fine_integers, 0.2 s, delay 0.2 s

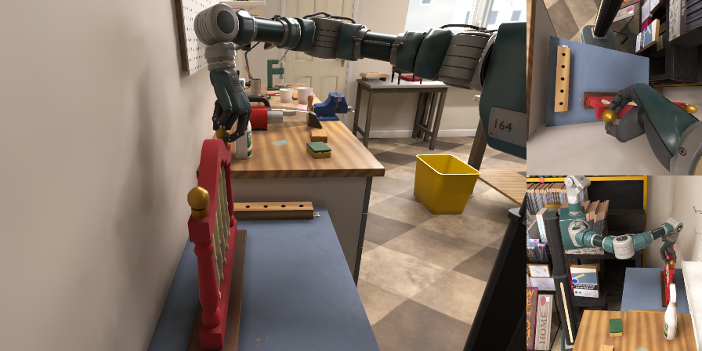R 565 -316 1094, 36 -32 -88, -58 66 -48, 24, tips 14 27 124, 24 67 125, 6 65 125, -10 40 61, -21 39 55. Base. Camera 653 389 1295, -23 -88 -41, -97 25 -1
56538,-31643,109444,-10178,26507,-6489,2353,1404,2715,12370,2362,6685,12496,610,6451,12513,-967,3971,6086,-2072,3915,5528,0,0,0

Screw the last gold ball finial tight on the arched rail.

56851,-31727,109347,3913,30110,-7874,836,1704,4715,11770,2262,5885,12296,610,5451,12113,-964,4065,5699,-2101,4018,5257,1,6,-4
